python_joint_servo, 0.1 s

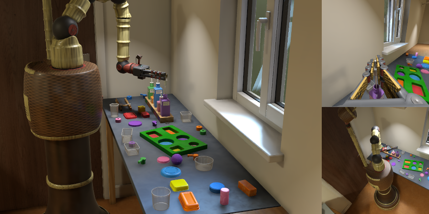R joints -30 42 41 100 -98 86 2, 553 -11 1042, 62 -78 -7, -78 -62 1, 6. Torso joints 396. Camera -247 -2188 1633, 32 89 -32, 94 -34 0
arm.servo_j([-0.528, 0.735, 0.710, 1.740, -1.719, 1.507, 0.039])
arm.gripper.move(0.006)
torso.move(0.396)

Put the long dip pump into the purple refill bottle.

arm.servo_j([-0.528, 0.810, 0.723, 1.679, -1.725, 1.506, 0.067])
arm.gripper.move(0.000)
